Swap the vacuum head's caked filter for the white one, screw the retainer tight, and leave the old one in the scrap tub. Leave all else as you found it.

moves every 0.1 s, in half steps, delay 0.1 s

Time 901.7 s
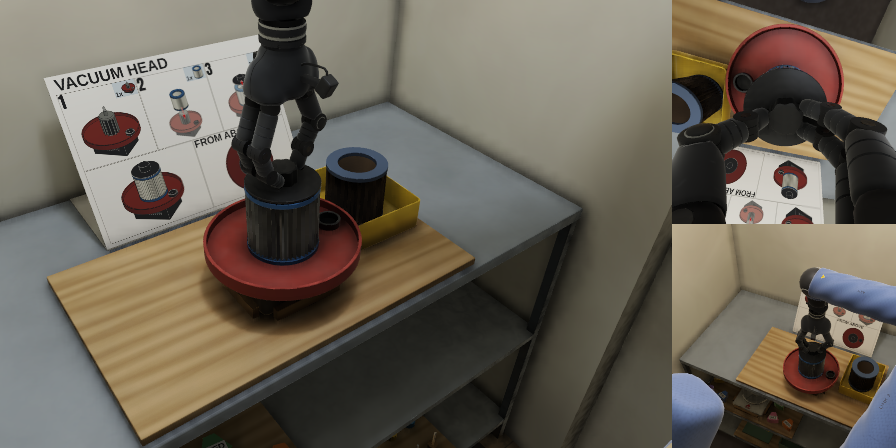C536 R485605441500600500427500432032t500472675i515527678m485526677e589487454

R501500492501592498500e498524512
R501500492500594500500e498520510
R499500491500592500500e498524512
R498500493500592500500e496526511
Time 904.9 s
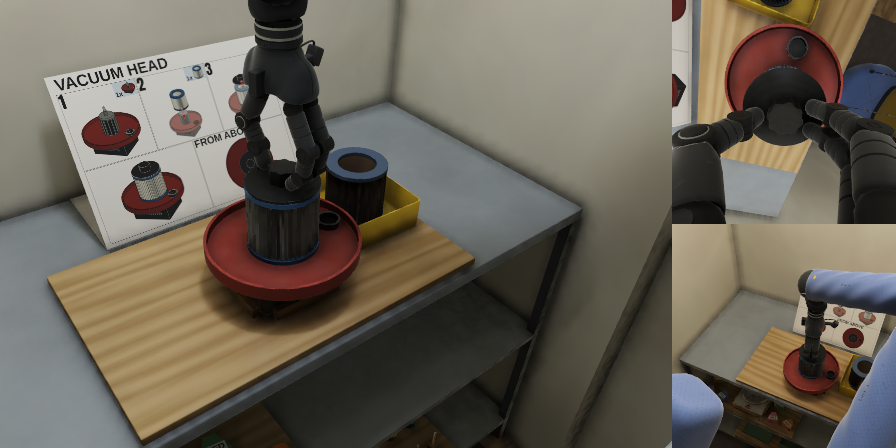C536 R484605440500600500583500444047t500464677i515534678m485535678e584470441

R500500496500402500500
R500498496500402500500
R500500496499402502500e487470465
R501500496499402502500
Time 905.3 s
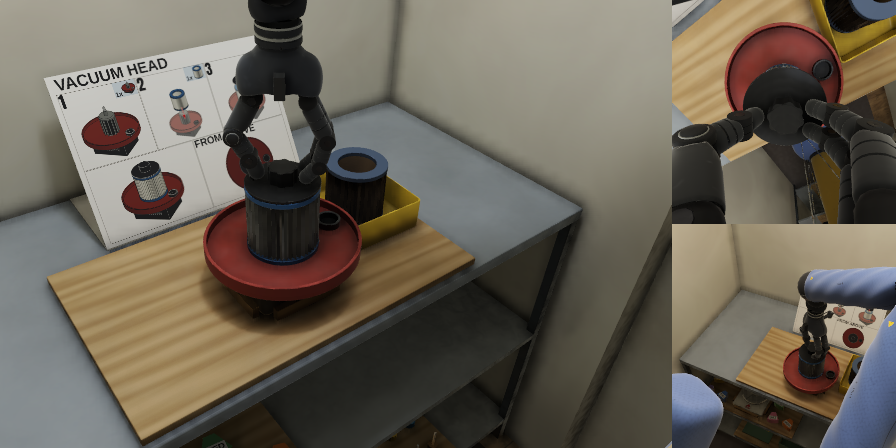C536 R484605440500600500596500526047t500464677i515534678m485535678e581461431

R501500496500402500500
R500500496500402500500
R500500496499402502500e483474460
R503498497499404502500
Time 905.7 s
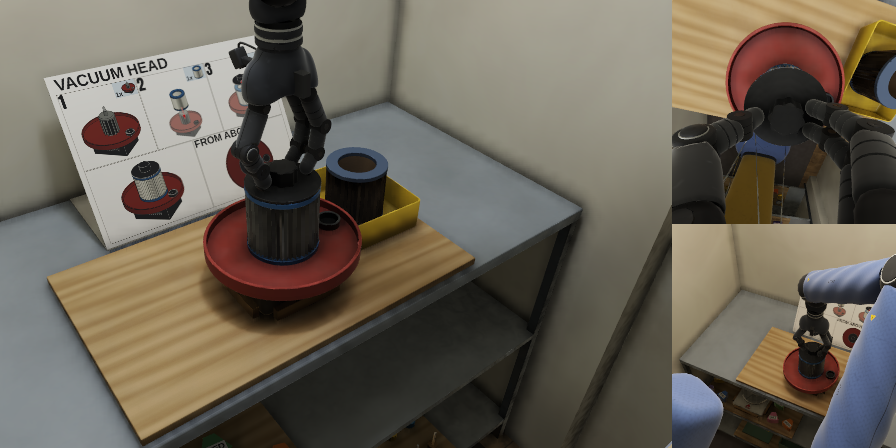C536 R484605439500600500559500580047t500464677i515534678m485535678e578457425

R503500497500410500500
R501500498500440500500
hold
hold
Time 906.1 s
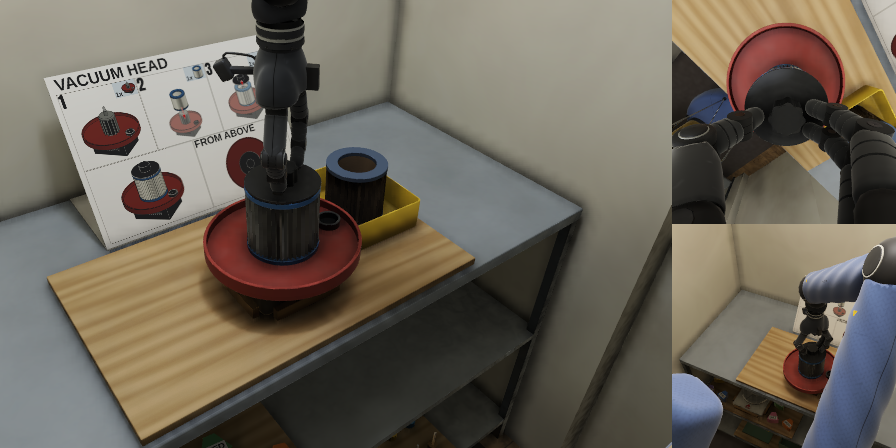C536 R485605439500600500508500600047t500464677i515534678m485535678e575452417

R501500498500500500500
hold
R499500497t500503500i500498500m500498500
Rt500511500i500489500m500490500e503506510
R499500497500502500500t500512500i500488500m500489500e506512517
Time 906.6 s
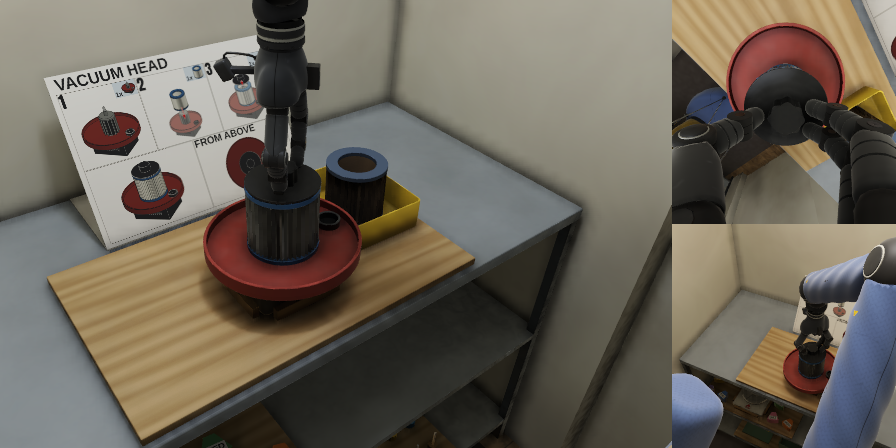C536 R485605439500600500508500600047t500465677i515534678m485535678e575452417

Rt500511500i500488500m500489500e508512520
Rt500503499i500497499m500499500e507512522
R500502496t500515494i500489496m500491497e507514522
R500502496500504500500t500526488i500481492m500482493e506518524
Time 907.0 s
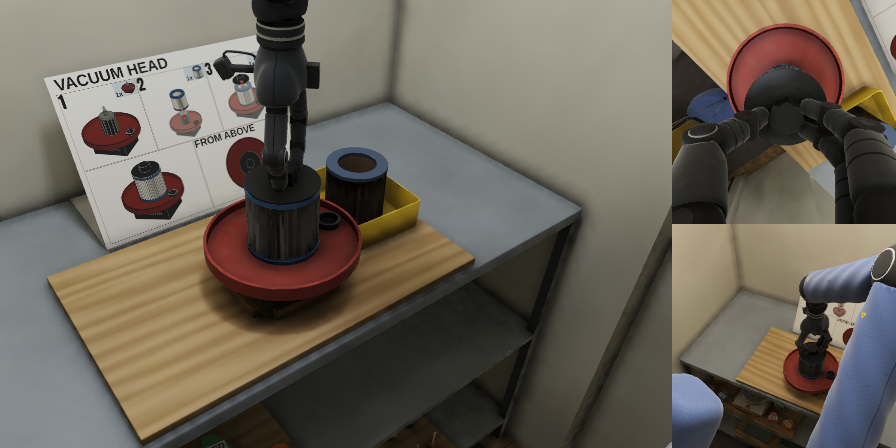C536 R485605440500600500509500600035t500471678i515529679m485529679e578455423

R498502495500536500500t500530486i500477491m500478492e523546564
R497502497500576500500t500530487i500475491m500477492e537580601
R498500499500596500500m500476492e529574583
R498500499501600498500
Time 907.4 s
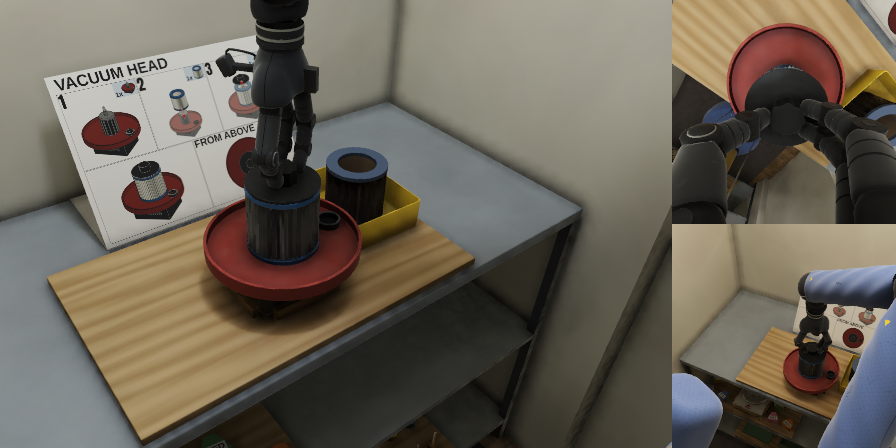C536 R485605439500600500537500593032t500473676i515528678m485528678e582464435

R499500497501600498500m500477492
R499500497500600500500
R501500498500600500500e507532526
R501500498501598498500
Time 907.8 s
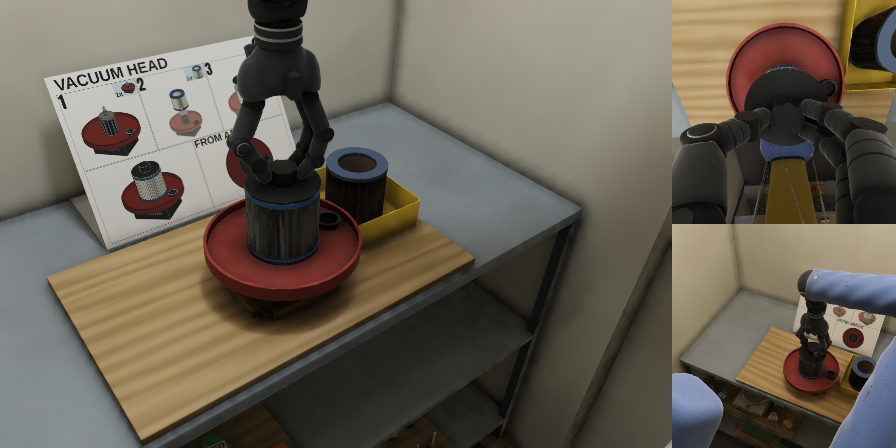C536 R484605440500600500591500540032t500473676i515528678m485528678e586474444

R501500498501598498500
R501502498502598501500
R501500496502598501500e505528521
R501500496500594500500
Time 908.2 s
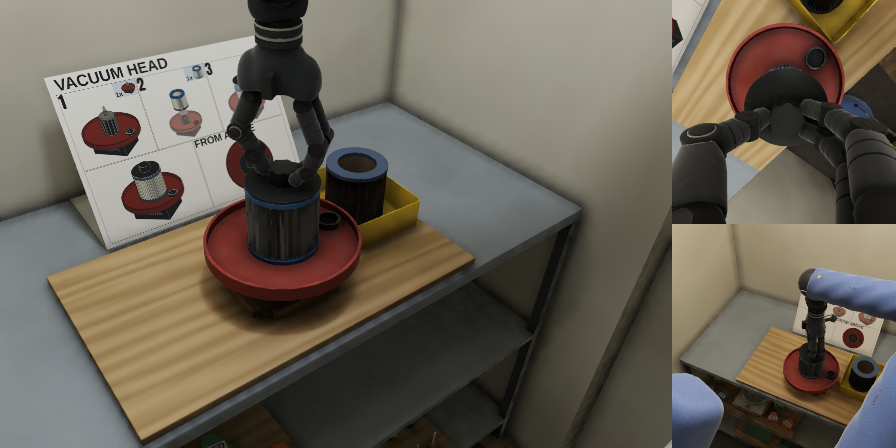C536 R484605440500600500594500465032t500473676i515528678m485528678e587481450

R501500496501590498500
R501500496501586498500e500512506
R502500494500584500500e501506503
R502500494500588500500
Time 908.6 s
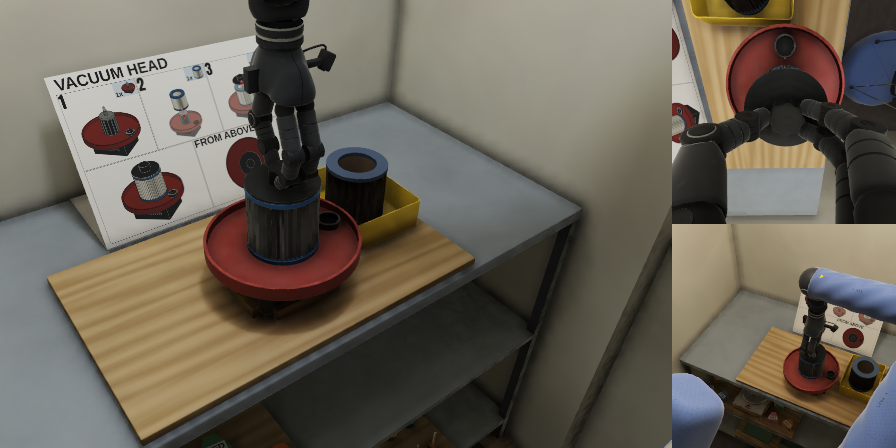C536 R484605441500600500549500413032t500473676i515528678m485528678e588485453

R502500494500592500500e501526515
R502500494500594500500
R500500494500594500500e499526515
R500500494499594497500
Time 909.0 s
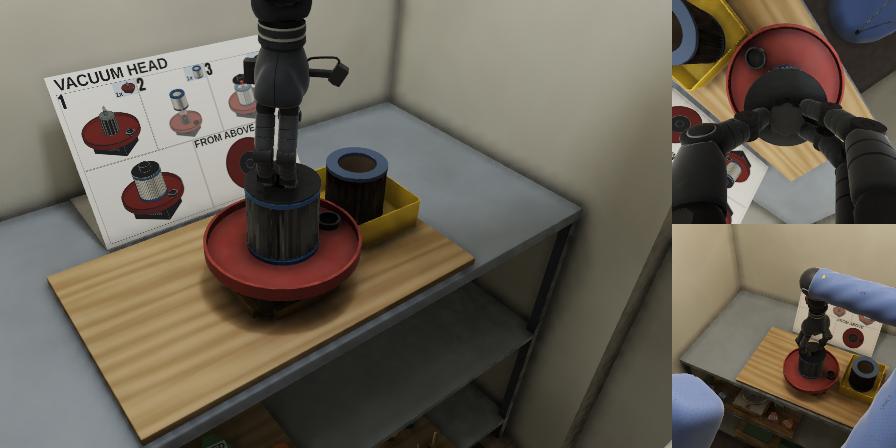C536 R485606441499600500480500402032t500473676i515528678m485527678e589490456

R500500494501594498500
R498500493500594500500e500524511
R499500491500592500500e500514506
R498500493500580500500e496486492
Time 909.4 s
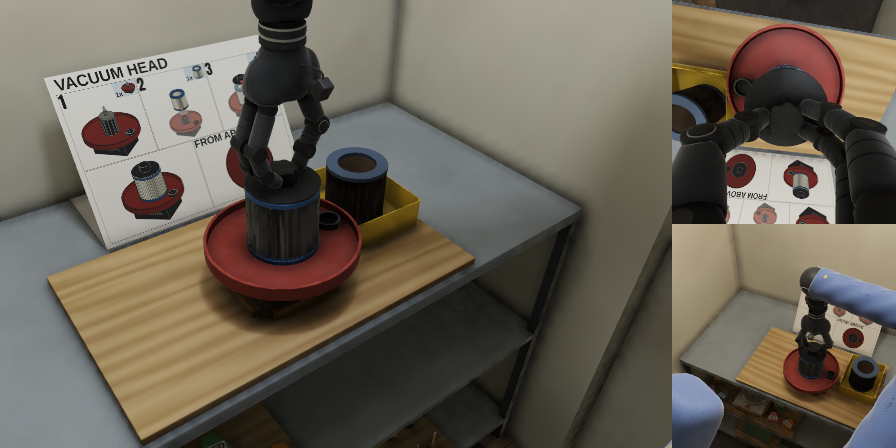C536 R485606441500600500420500440032t500473676i515528678m485527678e590496459

R498500493500568500500e494458476
R498500493500556500500e494470483
R498500495500544500500
R498500495500532500500
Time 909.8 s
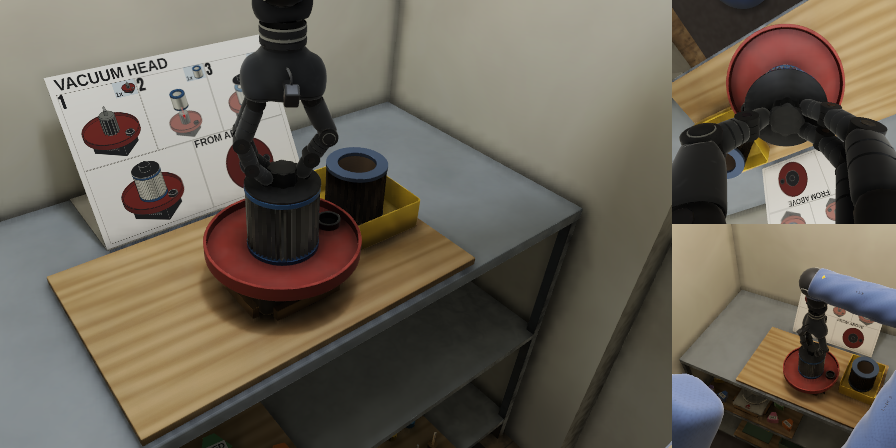C536 R486606440500600500400500491032t500473676i515527678m485527678e589491456

R498500495500524500500e496492494
R498500495500514500500
R498500495500506500500
hold
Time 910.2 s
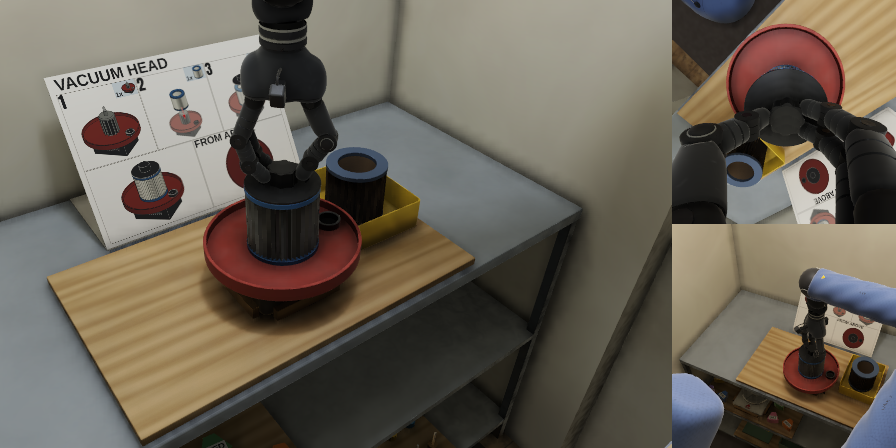C536 R486606440500600500400500510032t500473676i515528678m485528678e589490456

hold
R498500495500514500500
R498500495500528500500e497504501
R498500495500532500500
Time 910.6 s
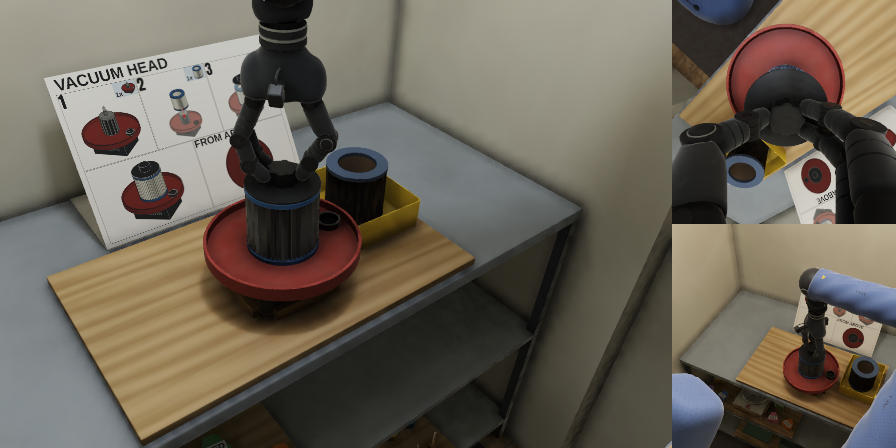C536 R486606440500600500401500514032t500473676i515528678m485528678e589491456

R498500495500530500500
R497500497500520500500
hold
hold
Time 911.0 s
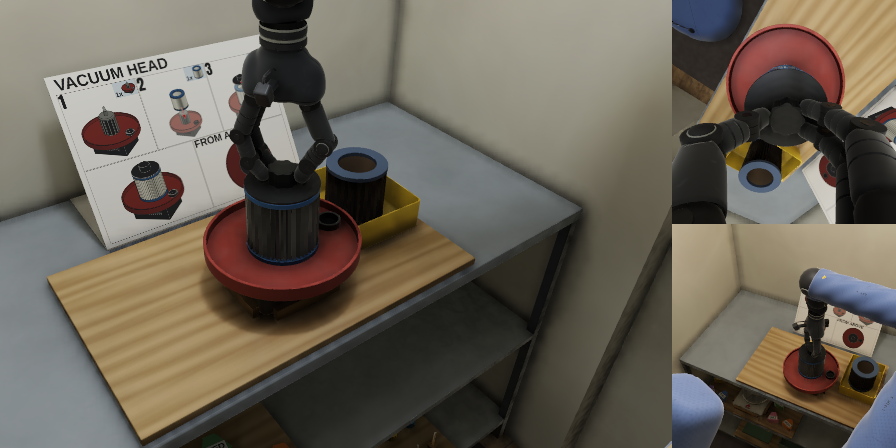C536 R486606440500600500405500532032t500473676i515528678m485528678e589492457

R497500497500498500500t500523491i500482494m500482494
R497500497500492500500t500508498i500494499m500494499
R498500495500492500500t500499500i500501500m500501500
R498496495500494500500t500498500i500502500m500502500
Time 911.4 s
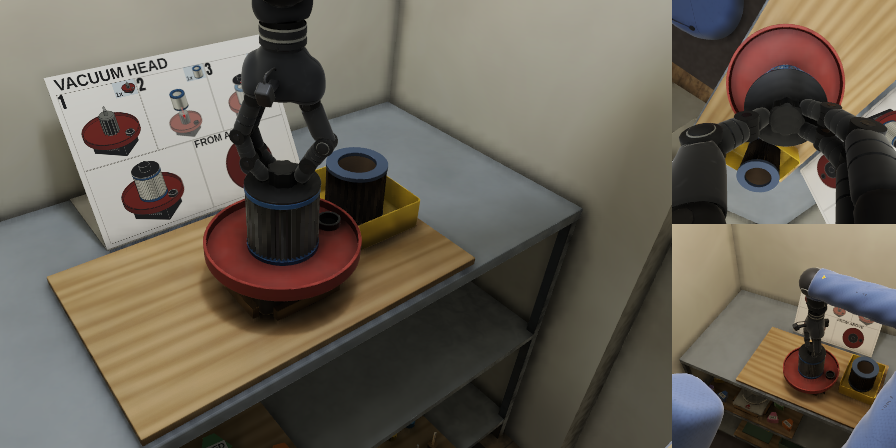C536 R485606440500600500404500529033t500472676i515528678m485528678e589491457

R498476495t500497500i500503500m500503500e501472485
R500450496t500497500i500504500m500504500e504438465
R509426486t500488500i500511500m500512500e516432463
R519416473t500480500i500519500m500519500e525444473
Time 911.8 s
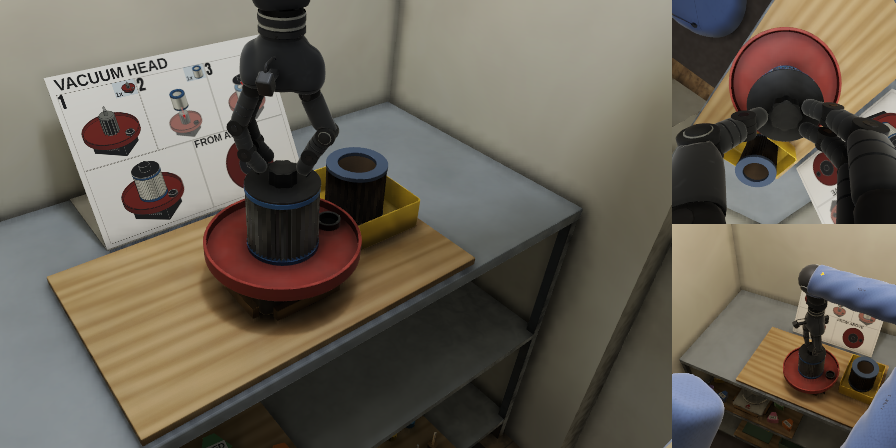C536 R485598439500600500403500526041t500468677i515532678m485532678e591481451

R528420459t500475500i500524500m500525500e533454480
R534430449t500474500i500527500m500527500e533456480
R534442449t500477500i500528500m500528500e531442467
R529456455t500482499i500520499e524444464
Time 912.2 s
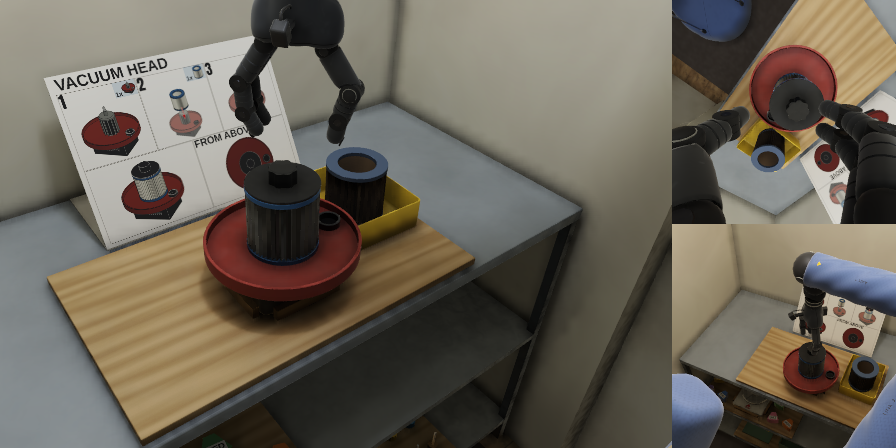C536 R491583431499600500404499526090t500443677i515555679m485556679e598473448

R517478472t500488499
hold
Rt500497500
hold
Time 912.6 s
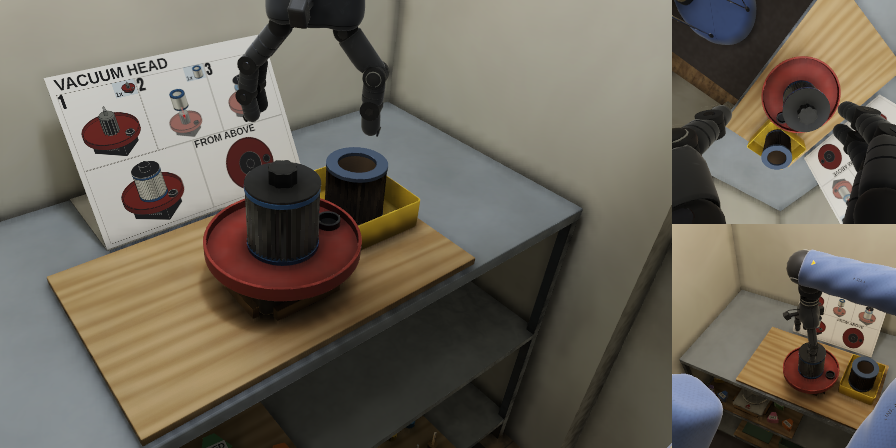C536 R495577426500600500403499526128t500424676i515575678m485575678e601465443

R500498496
hold
hold
hold
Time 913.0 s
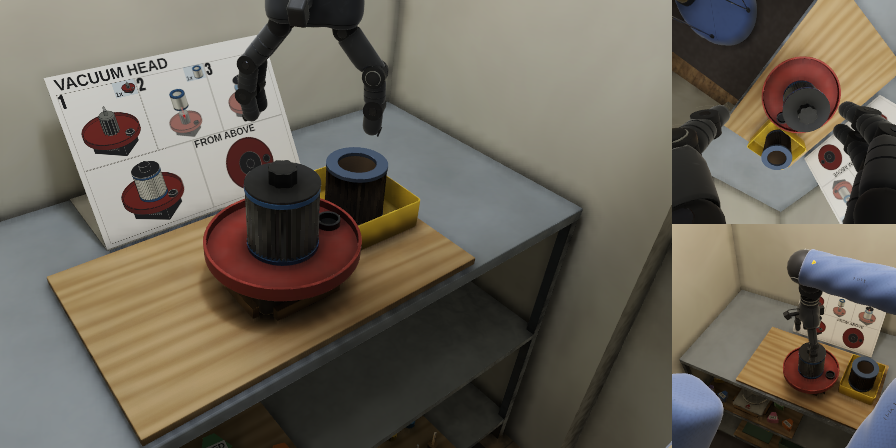C536 R495576426500600500403500526129t500423676i515575678m485575678e601465443

hold
hold
hold
hold
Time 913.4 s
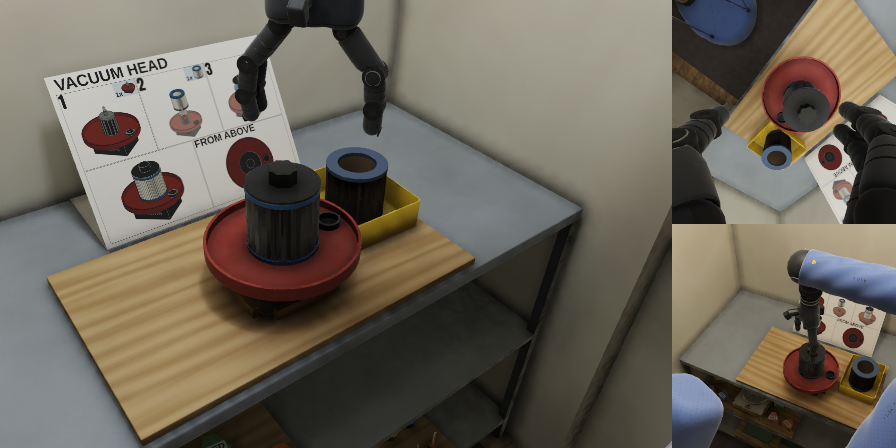C536 R495576426500600500403500526129t500423676i515575678m485575678e601465443

hold
hold
hold
hold
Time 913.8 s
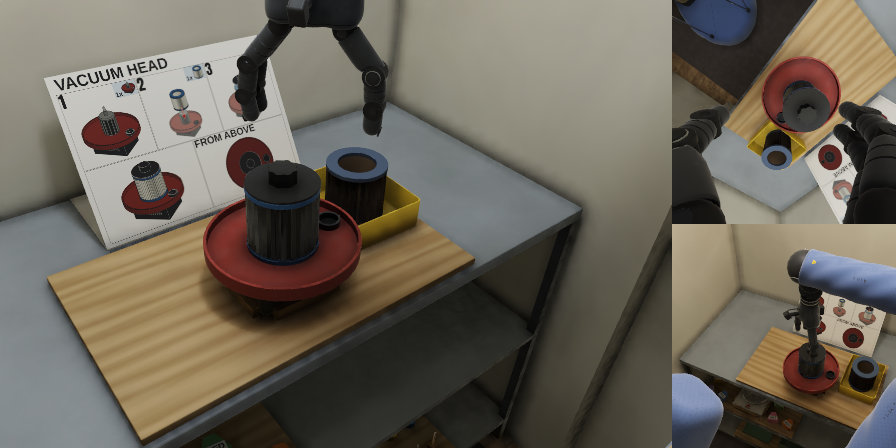C536 R495576426500600500403500526129t500423676i515575678m485575678e601465443

done
